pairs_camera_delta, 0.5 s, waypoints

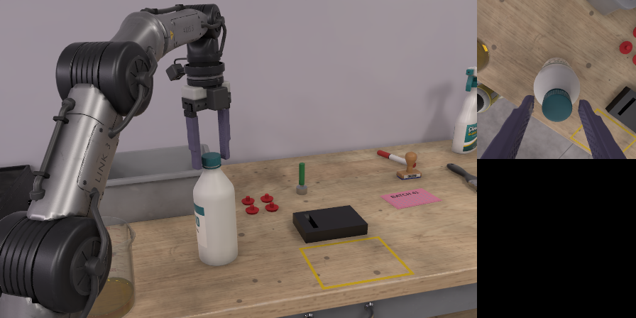R -51 -3 756, 4 93 37, 74 -28 62, 56. Camera 487, -5 -93 -36

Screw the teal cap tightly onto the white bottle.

position x=-8 y=-33 z=-34 rotation rx=+13.0 ry=+0.7 rz=-3.6 grip=+12
